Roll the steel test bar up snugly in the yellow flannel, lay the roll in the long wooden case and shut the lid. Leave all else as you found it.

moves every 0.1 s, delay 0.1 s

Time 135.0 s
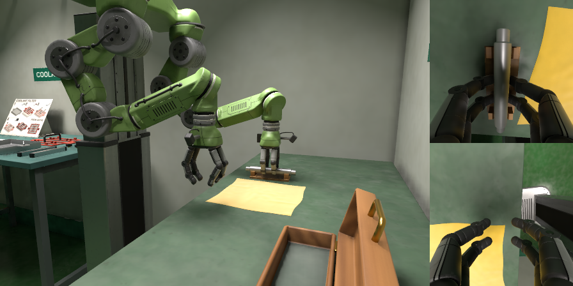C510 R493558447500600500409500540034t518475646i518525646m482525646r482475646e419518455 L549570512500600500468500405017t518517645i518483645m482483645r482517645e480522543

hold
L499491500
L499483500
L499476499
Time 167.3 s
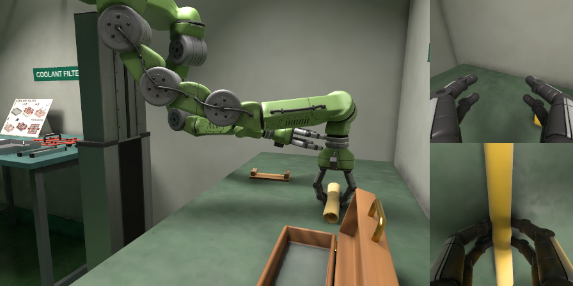C510 R582573447500600500409500541021t518482647i518519646m482519646r482481647e505510450 L585540501598521500500500400080t518548647i518452647m482452647r482548647e466526552

R499468500
R497463498
R494465494
R490474487
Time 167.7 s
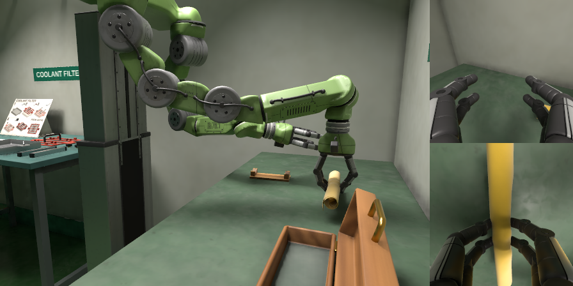C510 R582562446501600500409501540020t518482647i518518646m482519646r482482647e504507450 L585540501598521500500500400080t518548647i518452647m482452647r482548647e466526552

R485483479
R478490469
R473494461
R471497459
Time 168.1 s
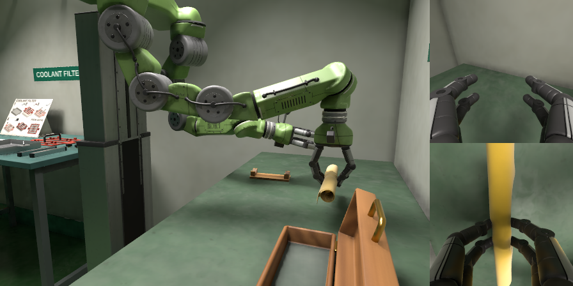C510 R575556436501600500409501540020t518482647i518518646m482519647r482481647e500507446 L586540501598521500500500400080t518548647i518452647m482452647r482548647e466526552

R472496459
R472496460
R473496460
R473497460
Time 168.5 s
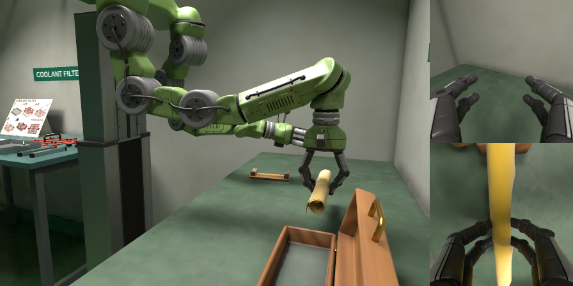C510 R563555419501600500409501541021t518482647i518519646m482519647r482481647e491510440 L585540501598521500500500400080t518548647i518452647m482452647r482548647e466526552

R474497458
R473497456
R473496455
R473496455
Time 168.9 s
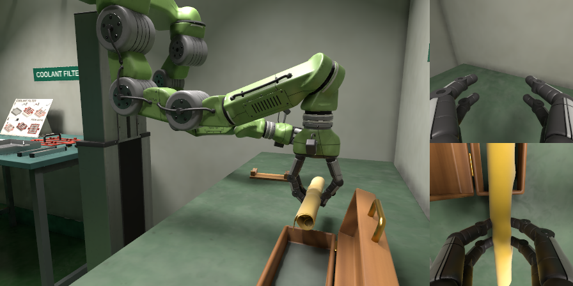C510 R552555400501600500409500540020t518482647i518518646m482519647r482481647e484510433 L585540501598521500500500400080t518548647i518452647m482452647r482548647e466526552

R474496456
R475497457
R476497457
R475496457
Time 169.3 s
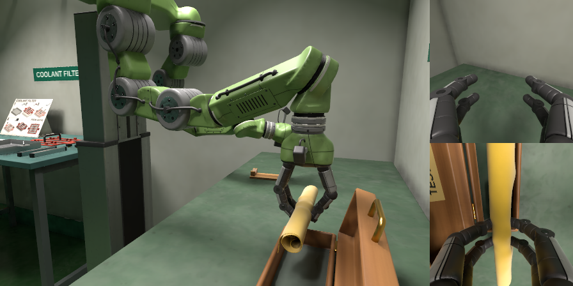C510 R542555381501600501409500541021t518482647i518518646m482519647r482481647e480509426 L585540501598521500500500400080t518548647i518452647m482452647r482548647e466526552

R475496457
R475496457
R476496459
R481496467
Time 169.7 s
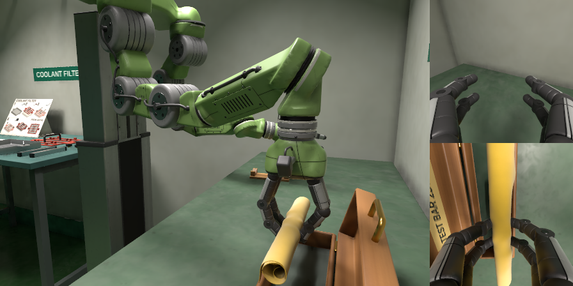C510 R531554362500600501409500540020t518482647i518518646m482519647r482481647e478506417 L585540501598521500500500400080t518548647i518452647m482452647r482548647e466526552

R486496477
R492496489
R497496498
hold
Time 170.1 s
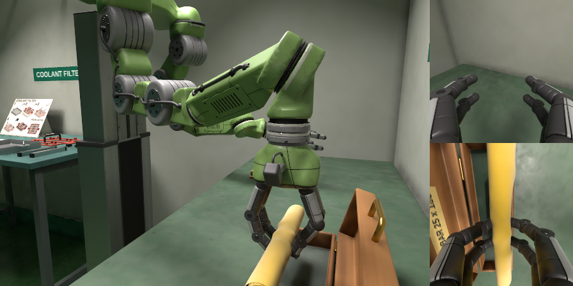C510 R526554353500600501409500540020t518482647i518518646m482519647r482481647e477504411 L585540501598521500500500400080t518548647i518452647m482452647r482548647e466526552

hold
hold
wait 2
R500496502
hold
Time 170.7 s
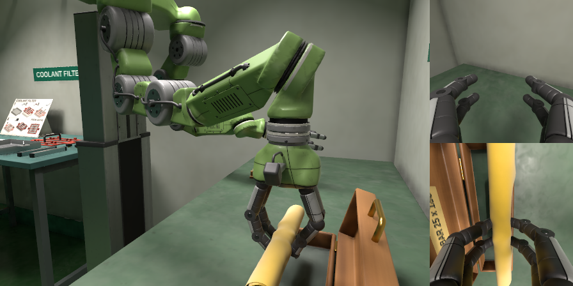C510 R527554353500600500409500540020t518482647i518518646m482519647r482481647e477505411 L585540501598521500500500400080t518548647i518452647m482452647r482548647e466526552

hold
hold
hold
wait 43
R502501500500499500500
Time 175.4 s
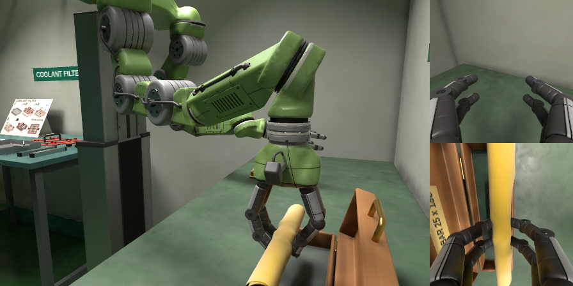C510 R527554353500600500409500540020t518482647i518518646m482519647r482481647e477505411 L585540501598521500500500400080t518548647i518452647m482452647r482548647e466526552

R506506499
R509512497
R510515496e507499495 Le501501499
R507517498e505501497
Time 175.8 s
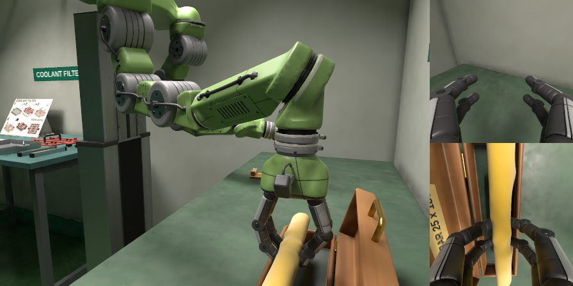C510 R530559352500600500408500540020t518482647i518518646m482519647r482481647e479505410 L585540501598521500500500400080t518548647i518452647m482452647r482548647e466526552

R503516500e502505499
R499513502e500506500
R498509502
R499506502
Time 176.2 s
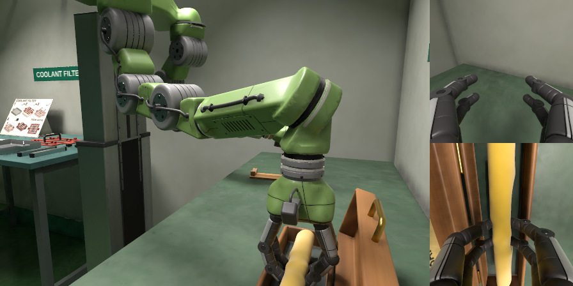C510 R531566351500600500408500540020t518482647i518518646m482519647r482481647e480507409 L585540501598521500500500400080t518548647i518452647m482452647r482548647e466527552

R499505501500499500500t500527487i500463480m500462479r500538479
R499502501t500519491i500472487m500471486r500529486
Rt500505497i500490496m500490496r500510496
Rt500495500i500504500m500504500r500496500
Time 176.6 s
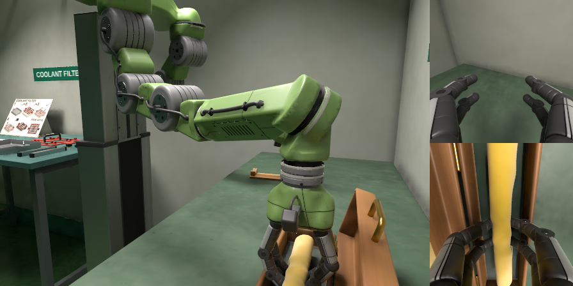C510 R531568351500600500408500539021t518481647i518518646m482519647r482481647e480507409 L585540501598521500500500400080t518548647i518452647m482452647r482548647e466527552

Rt500494500i500507500m500506500r500494500
Rt500495500i500508500m500507499r500494499
Rt500497500i500508501m500508500r500493499
Rt500499500i500509501m500507499
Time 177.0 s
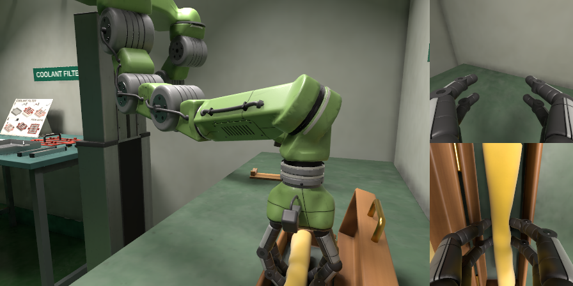C510 R531568351500600500408500539029t518475647i518521646m482521646r482480647e480507409 L585540501598521500500500400080t518548647i518452647m482452647r482548647e466527552

Rt500501500m500507500r500492500
Ri500506501r500493500
Ri500502501m500503501r500497501
Rt500504499i500495499m500496500r500504500
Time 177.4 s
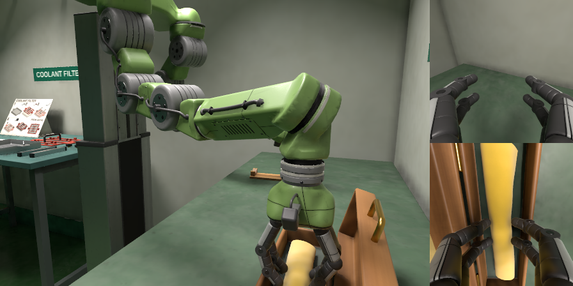C510 R531568351500600500408500539033t518475646i518525646m482524645r482477645e480507409 L585540501598521500500500400080t518548647i518452647m482452647r482548647e466527552

Rt500507498i500489497m500490498r500509498
Ri500490497m500491498r500509498
R499498501t500502499i500496499m500496499r500504499
R499490501t500496501i500505501m500504501r500496501
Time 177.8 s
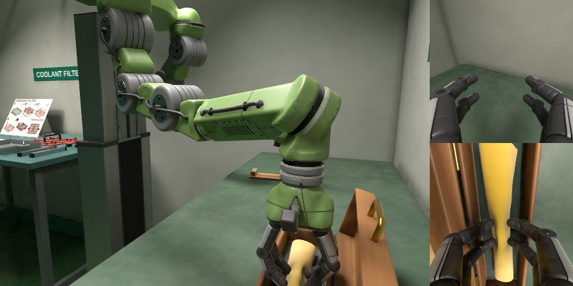C510 R531568351500600501408500539020t518481645i518517644m482518644r482482644e480507409 L585540501598521500500500400080t518548647i518452647m482452647r482548647e466527552

R497480502t500492501i500510502m500509502r500491502
R495469503499500499500t500494502i500508502m500507502r500492502
R496459503499500498500t500494501i500508501m500507501r500492501
R499453502499500497500i500504501r500495501
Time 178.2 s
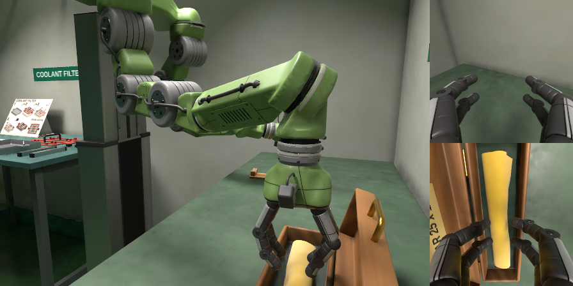C510 R530559351501600500408501539034t518474646i518525646m482524646r482476646e479505409 L585540501598521500500500400080t518548647i518452647m482452647r482548647e466527552

R504451499498500496500t500496500i500505500m500505500r500495500
R509452497498500495500i500503500
R515456494t500496500i500504500m500505500r500496500
R521463492t500498500m500503500
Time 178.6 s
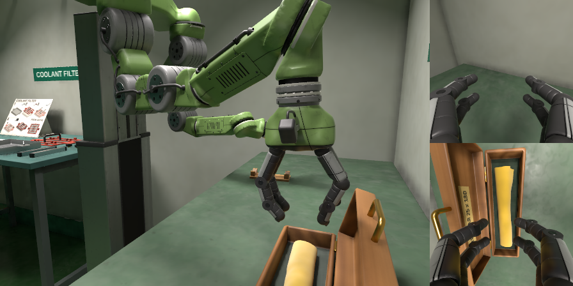C510 R533539350507600497408508539043t518470647i518530646m482529646r482471646e479498409 L585540501598521500500500400080t518548647i518452647m482452647r482548647e466527552

R530477488501500502500t500498500i500503500m500503500r500497500
R536489485502500504500
R534496487502500505500i500501500
R525498490501500503500
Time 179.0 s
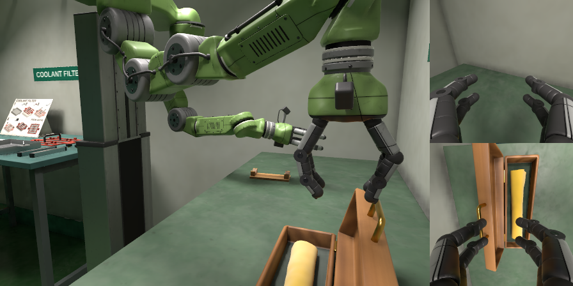C510 R546531345503600500408503539048t518468647i518532646m482532646r482468646e490484401 L585540501598521500500500400080t518548647i518452647m482452647r482548647e466527552

R513499496500500501500
hold
R499499502
hold
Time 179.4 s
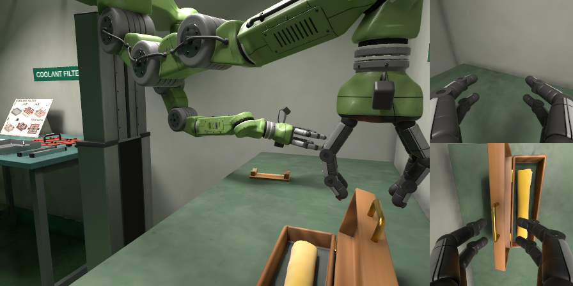C510 R551531343500600501408500539048t518468647i518532646m482533646r482467646e497476397 L585540501598521500500500400080t518548647i518452647m482452647r482548647e466527552

hold
hold
hold
R499514501
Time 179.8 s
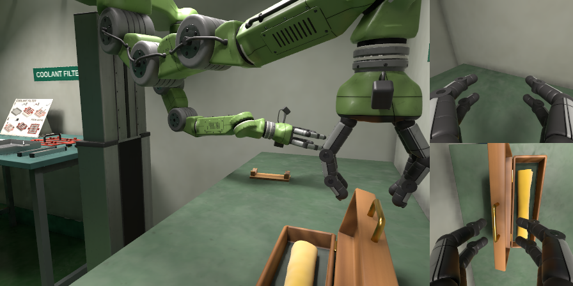C510 R551531343500600500408500539048t518468647i518532646m482533646r482467646e497476397 L585540501598521500500500400080t518548647i518452647m482452647r482548647e466527552

R499529500
R499537500
R500535499
R499532500
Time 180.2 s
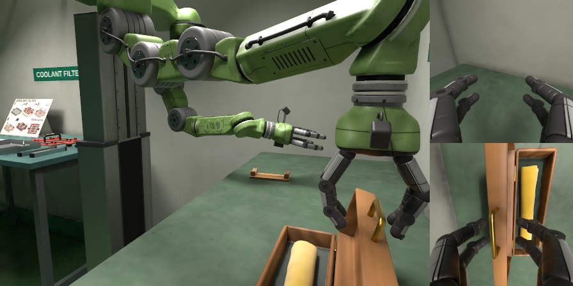C510 R551543342500600501408500539048t518468647i518532646m482533646r482467646e497482397 L585540501598521500500500400080t518548647i518452647m482452647r482548647e466527552

R498527501
R493513504
R488499507
R487491507
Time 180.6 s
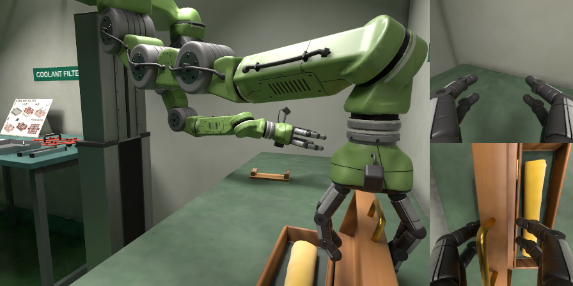C510 R550552342500600501408500539048t518468647i518532646m482533646r482467646e496488397 L585540501598521500500500400080t518548647i518452647m482452647r482548647e466527552

R488490507
R487490507r500501500
R486491507
R485492507500500500500r500502500
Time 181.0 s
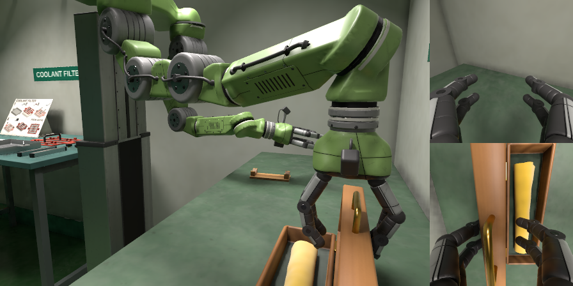C510 R545548345501600500408501539049t518467647i518532646m482533646r482466646e491493400 L585540501598521500500500400080t518548647i518452647m482452647r482548647e466527552

R484493508
R484495508
R484496508
R484498508500500500500
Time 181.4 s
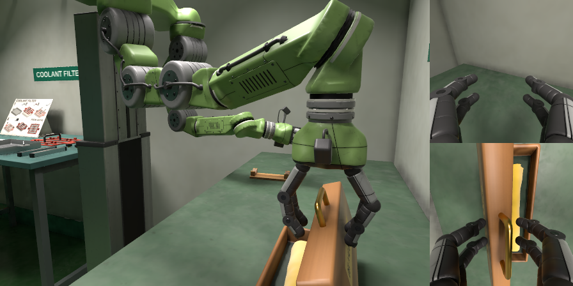C510 R538546347502600500408502539049t518467647i518532646m482533646r482467646e487496403 L585540501598521500500500400080t518548647i518452647m482452647r482548647e466527552

R484500508
R484501507500501499500r500502500
R485502506499502498500t501500500i500501500r500501500
R486504506498504497500t500499500r500500501
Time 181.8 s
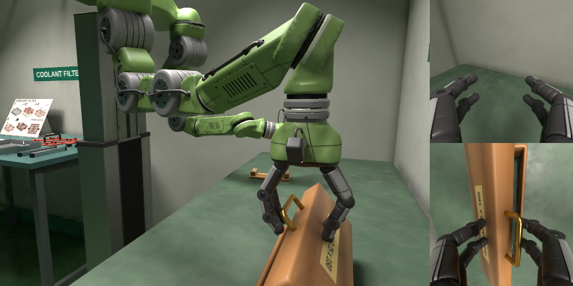C510 R532546350503600499408503540049t518467647i518532646m482533646r482468647e481500407 L585540501598521500500500400080t518548647i518452647m482452647r482548647e466527552

R487506506498505495500m500501500r500499500
R487508505496504492500
R487510505494504489500t500498500i500502500m500502500r500498500
R488511505494504487500
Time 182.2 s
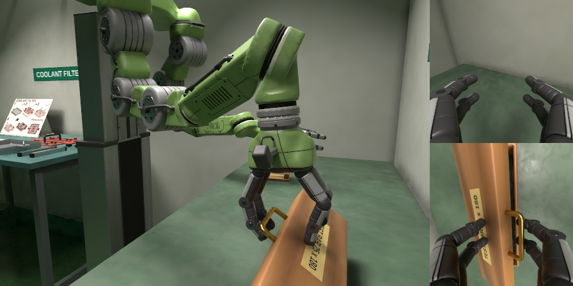C510 R527549352513599493412514545051t518466647i518533646m482533646r482467647e474508412 L585540501598521500500500400080t518548647i518452647m482452647r482548647e466527552

R489512504494505488500t500498500i500503500m500503500r500497500
R491514504493505489500t500497500i500504500m500504500r500496500
R493515503493504489500i500503500m500503500
R494515502494504490500t500494500i500505500m500505500r500495500
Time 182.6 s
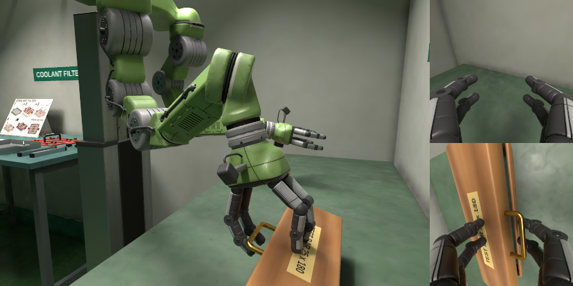C510 R523555353529594482419534548057t518463647i518536646m482537646r482464647e464520422 L585540501598521500500500400080t518548647i518452647m482452647r482548647e466527552

R496513501495504491500t500496500i500503500m500503500r500497500
R497511501495503493500t500493500i500505500m500505500r500495500
R498509500496503494500i500503500r500496500
R499507501498502496500i500504500m500504500r500495500
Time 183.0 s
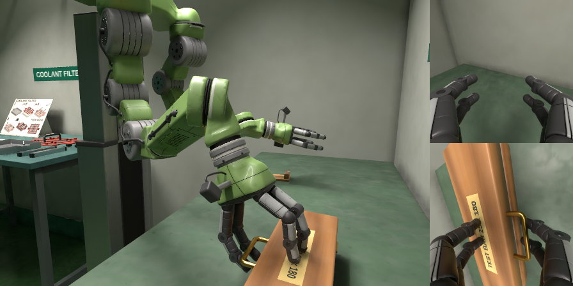C510 R522560353539588474427547549067t518457647i518541646m482543646r482459647e457528429 L585540501598521500500500400080t518548647i518452647m482452647r482548647e466527552

R500505500499501498500t500499500i500502500r500496500
Rt500501500m500501500
Rm500499500r500499500
Rt500503500i500495500m500495500r500505500
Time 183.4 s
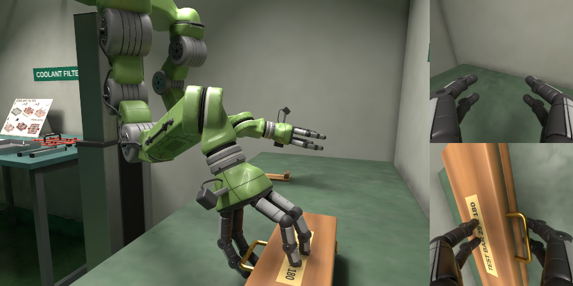C510 R522561352542586471429550549072t518455647i518543646m482545646r482454647e455530432 L585540501598521500500500400080t518548647i518452647m482452647r482548647e466527552

Rt500507500i500490500m500490500r500511500
R499501501
R495501503t500508500i500492500m500492500r500511500
R491500505t500505500i500498500m500495500r500508500
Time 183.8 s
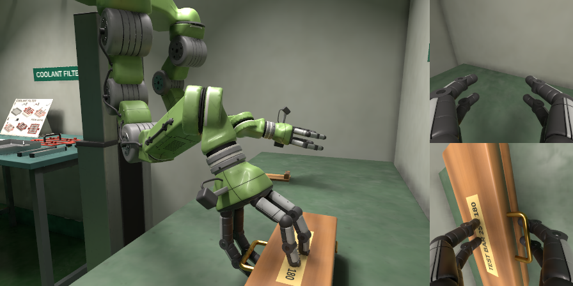C510 R522561352542586471429551549062t518457647i518536646m482541646r482456647e455530432 L585540501598521500500500400080t518548647i518452647m482452647r482548647e466527552

R485499507t500503500i500501500m500499500r500506500
R481496508t500501500i500503500m500503500r500503500
R483488508502500504500t500499500i500504500r500501500e497492503 Le500501500
R489478506503500507500i500505500m500503500r500499500
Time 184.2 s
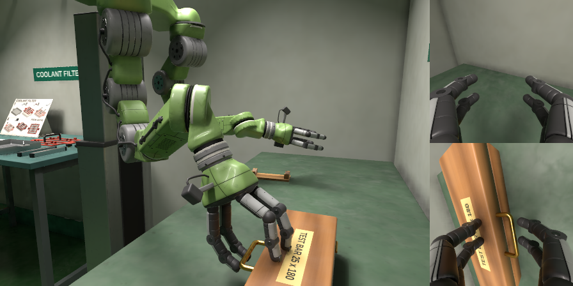C510 R516560355541587472429550550059t518460647i518535647m482538647r482460647e452531435 L585540501598521500500500400080t518548647i518452647m482452647r482548647e466527552

R494469503504500509500i500505500m500502500 L499500501
R497462502504500510500t500497500i500507500m500504500r500496500
R498460501504500509500i500505500
R498462501503500506500
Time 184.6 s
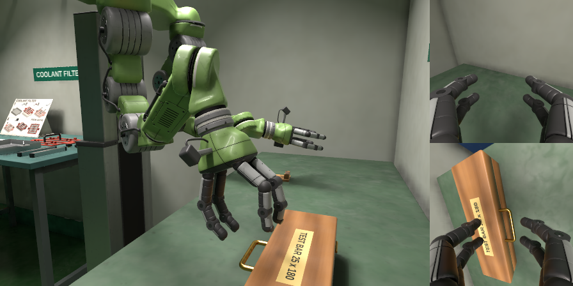C510 R513547356530592476424539552067t518458647i518541647m482542647r482458647e456524431 L585540501598521500500500400080t518548647i518452647m482452647r482548647e466527552

R499470501
R499477501
R499487501
hold
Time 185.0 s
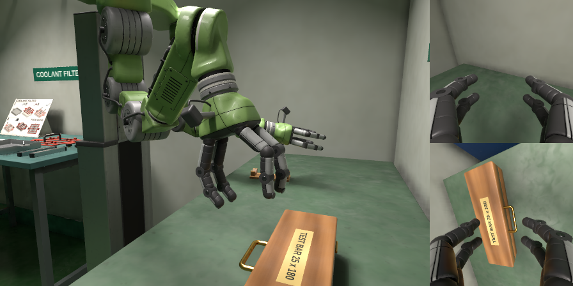C510 R513536356527594478422535552070t518457647i518543647m482543647r482457647e459516426 L585540501598521500500500400080t518548647i518452647m482452647r482548647e466527552

R500499501
hold
hold
hold
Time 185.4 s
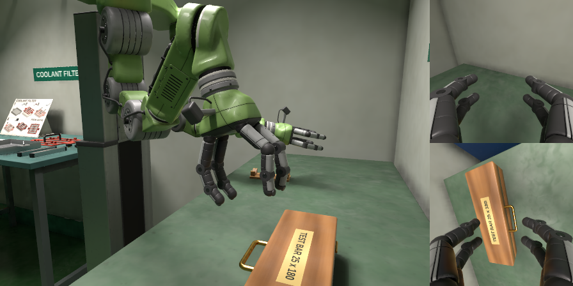C510 R513535356527594478422535552070t518457647i518543647m482543647r482457647e459515426 L585540501598521500500500400080t518548647i518452647m482452647r482548647e466527552

hold
hold
hold
hold
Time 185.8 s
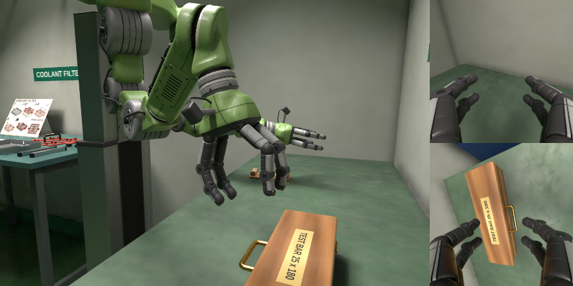C510 R513535356527594478422535552070t518457647i518543647m482543647r482457647e459515426 L585540501598521500500500400080t518548647i518452647m482452647r482548647e466527552

hold
hold
hold
hold
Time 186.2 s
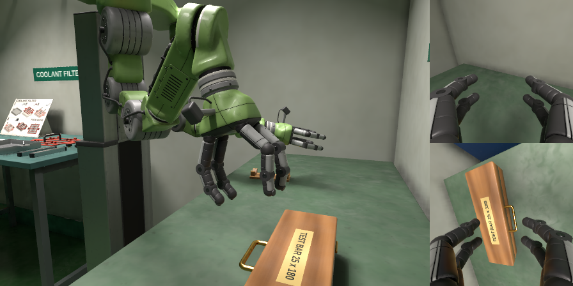C510 R513535356527594478422535552070t518457647i518543647m482543647r482457647e459515426 L585540501598521500500500400080t518548647i518452647m482452647r482548647e466527552

done
